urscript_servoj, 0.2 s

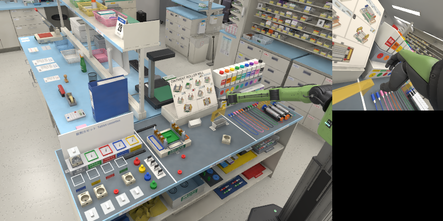R joints -3 59 66 -87 101, 263 -746 173, -24 -36 -90, -34 -84 43, 53, tips 14 13 124, 24 81 126, 7 81 126, -10 40 66. Torso joints 880. Base. Camera 1170 688 1209, -22 -78 -58, -97 23 5
servoj([-0.0549, 1.0215, 1.1460, -1.5249, 1.7635])
rq_move(114)
set_thumb([0.014, 0.013, 0.124])
set_index([0.024, 0.081, 0.126])
set_middle([0.007, 0.081, 0.126])
set_ring([-0.010, 0.040, 0.066])
set_torso([0.880])
set_base([0.000, 0.000, 0.0000])

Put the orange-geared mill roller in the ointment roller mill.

servoj([-0.0585, 1.0221, 1.1487, -1.5250, 1.7664])
set_thumb([0.015, 0.013, 0.124])
set_base([0.000, 0.000, -0.1185])
